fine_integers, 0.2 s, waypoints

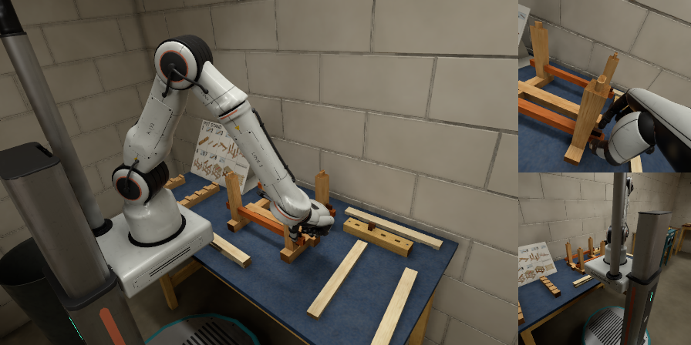R 406 -277 117, 5 27 -96, 100 -5 4, 7, tips 30 42 177, 30 90 178, 8 50 103, -13 47 96, -28 47 88. Base. Camera -236 -784 804, 61 64 -47, 68 -72 -10
40616,-27703,11726,-21384,-20475,-3368,708,2960,4192,17720,2975,9017,17798,807,5044,10272,-1312,4698,9600,-2782,4734,8779,0,0,0

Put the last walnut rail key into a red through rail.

43366,-30608,15726,-21215,-20461,-3385,783,2982,4121,17656,2982,9011,17771,807,5051,10271,-1365,4710,9476,-2673,4788,8818,23,5,-3
